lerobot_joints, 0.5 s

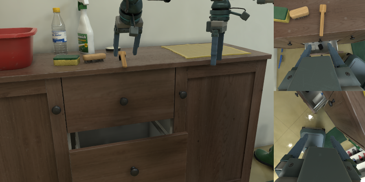R joints -11 3 3 0 -90 11, 450 -94 834, 0 0 -100, 0 -100 0, 80. L joints 1 82 104 25 -68 -51, 726 85 871, 37 -38 -84, -71 -70 0, 57. Torso joints 583. Camera 251 861 1038, 46 -83 -33, -88 -48 -2
{"right_j1.pos": -10.8, "right_j2.pos": 3.2, "right_j3.pos": 3.2, "right_j4.pos": -0.1, "right_j5.pos": -90.0, "right_j6.pos": 10.8, "right_grip.pos": 100, "left_j1.pos": 0.6, "left_j2.pos": 81.8, "left_j3.pos": 103.7, "left_j4.pos": 24.7, "left_j5.pos": -68.2, "left_j6.pos": -51.0, "left_grip.pos": 72, "t1.pos": 583.3}

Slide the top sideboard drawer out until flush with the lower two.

{"right_j1.pos": -10.8, "right_j2.pos": 3.0, "right_j3.pos": 3.0, "right_j4.pos": -0.1, "right_j5.pos": -90.0, "right_j6.pos": 10.9, "right_grip.pos": 100, "left_j1.pos": 0.4, "left_j2.pos": 82.6, "left_j3.pos": 104.5, "left_j4.pos": 24.1, "left_j5.pos": -68.5, "left_j6.pos": -50.6, "left_grip.pos": 72, "t1.pos": 525.6}
